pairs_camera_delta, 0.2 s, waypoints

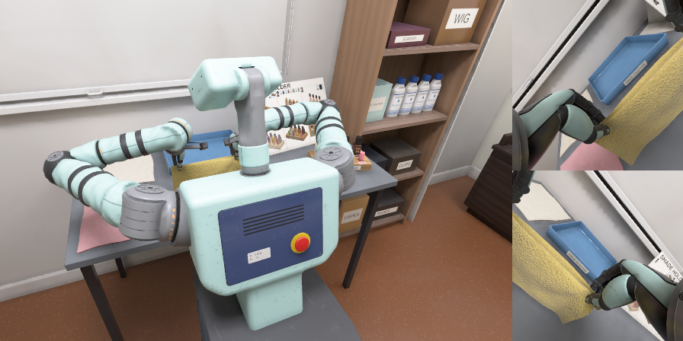R -72 -52 1064, -6 79 61, -38 -58 72, 3, tips 13 31 105, 18 47 105, 4 46 106. L -254 -16 1001, -6 80 60, 38 58 -72, 4, tips 12 -29 104, 16 -46 105, 3 -46 105. Base. Camera 707, 4 -82 -56

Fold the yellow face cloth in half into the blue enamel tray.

R: position x=-1 y=-17 z=+3 rotation rx=+2.3 ry=-0.5 rz=+0.8 grip=-3 thumb thumb_x=+2 thumb_y=+23 thumb_z=-10 index index_x=-1 index_y=-12 index_z=-5 middle middle_x=+0 middle_y=-8 middle_z=-4 | L: position x=-1 y=-17 z=+2 rotation rx=+2.2 ry=-0.4 rz=+0.7 grip=-4 thumb thumb_x=+3 thumb_y=-19 thumb_z=-7 index index_x=+0 index_y=+11 index_z=-5 middle middle_x=+1 middle_y=+8 middle_z=-4 | base forward=+0 left=+0 turn_left=+0.0
